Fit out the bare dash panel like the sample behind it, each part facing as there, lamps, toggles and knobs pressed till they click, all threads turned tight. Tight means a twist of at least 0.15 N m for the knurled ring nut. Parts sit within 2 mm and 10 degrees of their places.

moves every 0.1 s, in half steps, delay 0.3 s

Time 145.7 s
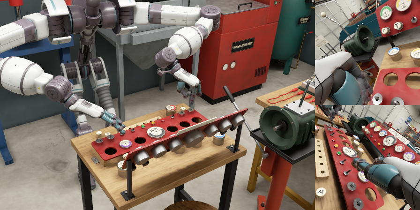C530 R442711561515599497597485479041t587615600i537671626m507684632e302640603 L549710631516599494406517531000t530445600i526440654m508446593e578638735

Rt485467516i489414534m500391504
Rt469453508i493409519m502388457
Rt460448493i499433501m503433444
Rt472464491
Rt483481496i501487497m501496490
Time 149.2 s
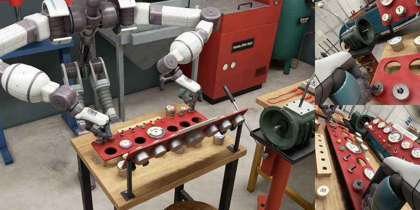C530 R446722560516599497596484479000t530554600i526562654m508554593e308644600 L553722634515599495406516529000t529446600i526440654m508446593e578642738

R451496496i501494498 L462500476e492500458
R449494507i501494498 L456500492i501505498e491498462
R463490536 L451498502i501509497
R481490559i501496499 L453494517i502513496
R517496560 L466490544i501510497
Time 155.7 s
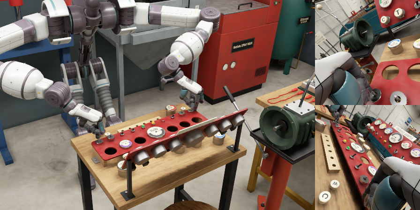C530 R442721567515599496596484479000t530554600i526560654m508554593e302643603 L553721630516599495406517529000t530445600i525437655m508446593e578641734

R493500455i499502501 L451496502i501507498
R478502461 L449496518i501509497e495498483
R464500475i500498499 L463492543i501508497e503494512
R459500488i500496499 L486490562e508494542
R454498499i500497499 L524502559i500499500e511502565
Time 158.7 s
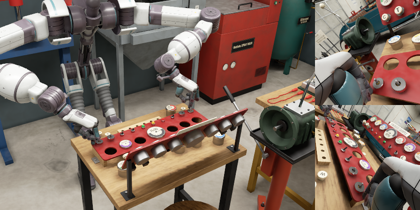C530 R435721559515599496596484479000t530555600i526561654m508554593e299643605 L548721638516599495406517530000t529445600i526440654m508446593e579642740

R558512511
R550508480e546496471
R531504464
R513500458
R494502457 Li500501500
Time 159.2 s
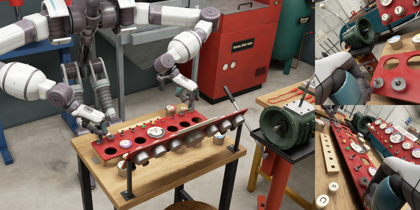C530 R444722566515599496596484479000t530555600i526558653m508554593e304644602 L548721638516599495406517530000t529445600i526440654m508446593e579642739

R480502461
R467504472i501496499 L499500498i500501500
R460502486i501494498
R451498496
R452496504i501493498
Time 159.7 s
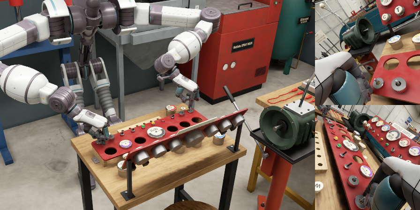C530 R444722557516599496596484479000t530555600i525564655m508554593e307644600 L548721638516599495406517530000t529445600i526440654m508446593e579642740

R468496506i502491497
Ri501497499
Ri499500500
Ri499502501
hold
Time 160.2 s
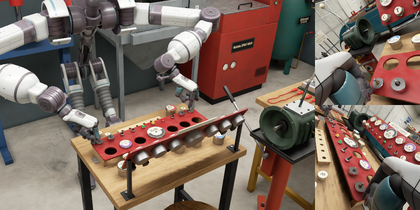C530 R435721557516599496596484479000t530555600i526558653m508554593e300644605 L548721638516599495406517530000t529445600i526441654m508446593e579642739

hold
hold
hold
R501502502 L501500497
R502502506 L504500494
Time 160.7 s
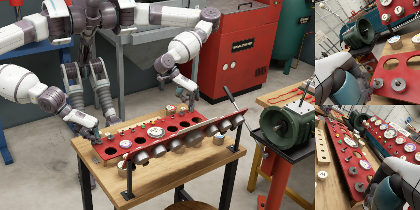C530 R435721557515599496596484479000t530554600i526560654m508554593e300644605 L548721638516599495406517530000t529445600i526441654m508446593e579642739

R502504510 L507500491
R504504511 L507500491
R504504511502500499500e500496500 L507500491
R503502512e500494500 L510500492
R501502514i500501500 L512500493
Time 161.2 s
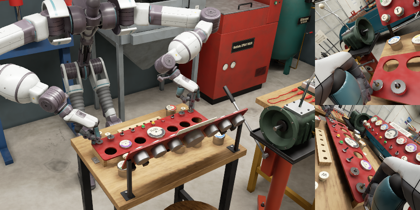C530 R436722558515599496596484479000t530554600i526560654m508554593e299645605 L549721637516599495406516530000t529445600i526441653m508446593e579642739

R502502516 L512502493
R504502516 L510502492
R505502513i500503501 L509502490
R504502511 L508502488
R504502511 L507502486
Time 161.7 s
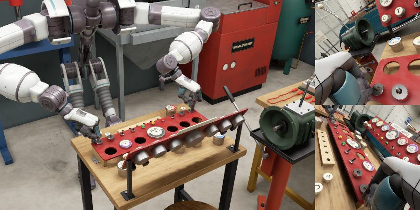C530 R436722561516599496596484479000t530554600i526558653m508554593e299644605 L551721635516599495406517530000t529445600i526442653m508446593e578642739

R507502512i499503501 L504504488
R509502512 L504504488
R510502509i499504501 L502504488
R511502506 L502504488
R513502506 L499504487
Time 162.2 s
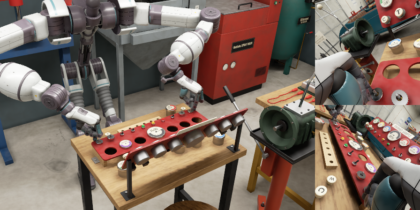C530 R437722564516599496596484479000t530554600i526558653m508554593e299644605 L553721633516599495406517530000t530445600i526440654m508446593e578642738

R515500505 L499504487
R514500503i499506502 L497504488i500503499
R515500500 L496504489
R514500499i499507502 L496502489e499492487
R516502496e513496490 L494504490
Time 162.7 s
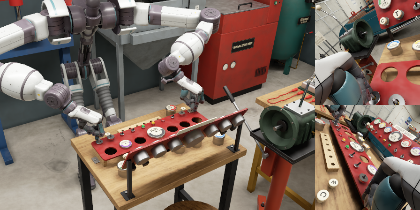C530 R439722566516599497596484479000t530553600i526557653m508554593e300644604 L553721630516599495406517530000t530445600i526439654m508446593e578642736

R513502495i498506502 L494504490i501504498
R512498493 L494504490i501505498
R512500491 L492504490
R511500489i499504501 L490504491i501506498
R511502489i499503501 L489504494i501506498
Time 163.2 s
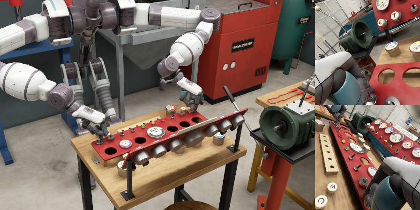C530 R443722566516599497596484479000t530554600i526561654m508554593e303644602 L552721628516599495406517530000t530445600i526439654m508446593e578641732

R508502488i499505501 L487504494i501507498
R506502487 L488504496i501506498
R504502488i500499500 L486504497
R504502488 L487504499i500503498
R501502487i500499500 L486504501
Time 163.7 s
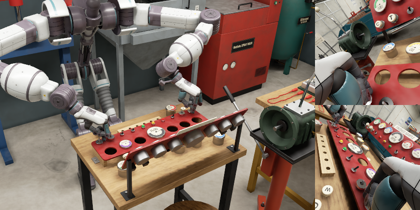C530 R445721564516599497596484479000t530555600i525563655m508554593e306644601 L550721626516599495406517530000t530445600i526442653m508446593e577642729

R501500487i500499500 L486504503i501504498
R499500487i500498499 L487504505i500503499
R498502490i500497499 L486504508
R496502491i500498499 L487502510i501507498
R496502491i500497499 L487504512502500499500i502510496
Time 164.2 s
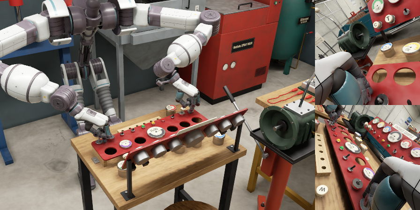C530 R446721561516599497596484479000t530555600i525564655m508554593e307644600 L547721625516599494406517530000t530445600i526440653m508446593e577642727

R496500491 L488504513i502510496
R494500491i500495499 L487504516i502511495
R495500493 L488504520i502515494e499498503
R493500494 L489504522i502519493e504494509
R499498503i501493498 L501498502500500500500i501517493e500502500
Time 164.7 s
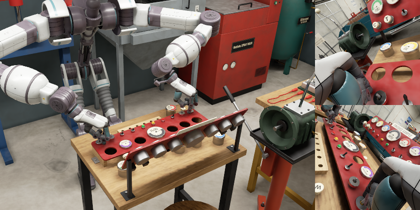C530 R446722559516599497596484479000t530555600i525564655m508554593e307644600 L545721626517598494406518530000t530445600i526436655m508446593e577643727

Ri501494498 Li501515494
Ri501494498 Li502510496
Ri501493498 L499496503i500499500
Li499496502
Ri501493497
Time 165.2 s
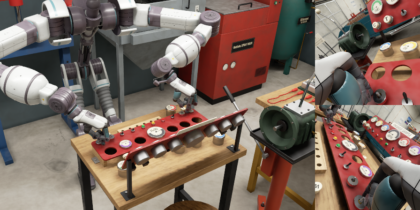C530 R445722558516599497596484479000t530555600i525562654m508554593e307645600 L544721627517598494406518530000t529446600i527446651m508446593e577643727

hold
R496502500i501494498 Li500498501
R492502497i501494498 Li500497501
R490504491i501495498
R488504492i501494498 Li499498501
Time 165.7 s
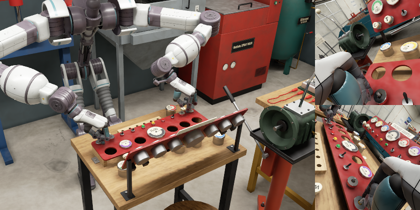C530 R445721558516599496596484479000t530554600i526560654m508554593e307645600 L544721627517598494406518530000t529445600i526442653m508446593e577643727

R488504492
R487504494i501494498
R487504494 Li499500500
R487502499 Li500501500
R487502501 Li499500500
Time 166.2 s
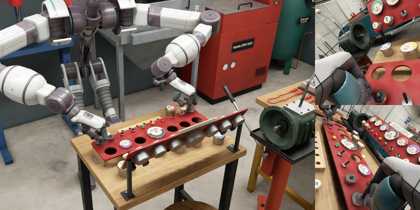C530 R443721556516599497596484479000t530554600i526559654m508554593e306645601 L544720627517598494406518530000t530445600i526440654m508446593e577643727

R486502501 Li500499500
R486502503i501495498
R487502505
R490500506i500497499 Li499498501
R490500506 Li499497501
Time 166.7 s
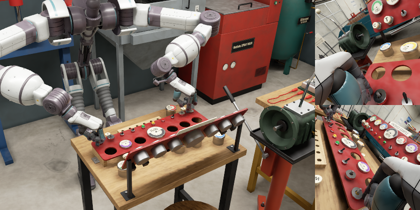C530 R440722555516599497596484479000t530554600i526558653m508554593e303645602 L544721627517598494406518530000t529446600i526441653m508446593e577643727

R490500508 Li499498501
R493500509i500498499
R494500511
R496500512i500499499 Li500501500
R497500514i500499500
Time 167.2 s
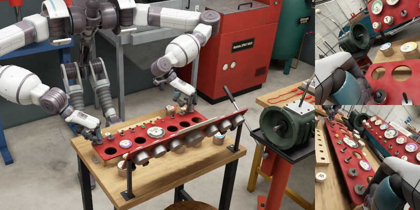C530 R437722557516599496596484479000t530554600i526558653m508554593e301645604 L544720627517598494406518530000t530445600i526440654m508446593e577643727

R499500518i500499500 Li500499500
R499500520e496490501
R501502519e498492501
R503502518 Li499498501
Ri500499500 Li500499500
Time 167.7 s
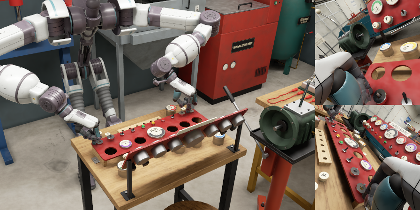C530 R436722558516599496596484478000t530554600i526560654m508554593e299645605 L544721626517598494406518530000t529446600i526440654m508446593e577643727

hold
Ri500501500
R503500503 Li499498501
R505500507i500502500
R504500511
R505500513i499502501 Li500499500
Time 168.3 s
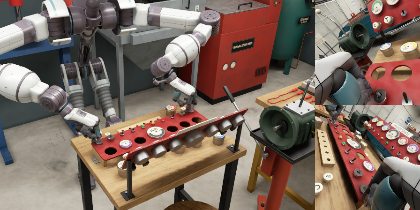C530 R436722561516599497596484479000t530553600i526558653m508554593e299644605 L544720627517598494406518530000t529446600i526441653m508446593e577643727

R507500512
R509500512i499503501
R509500512 Li499498501
R508500510
R510500509i499505501 Li499499500
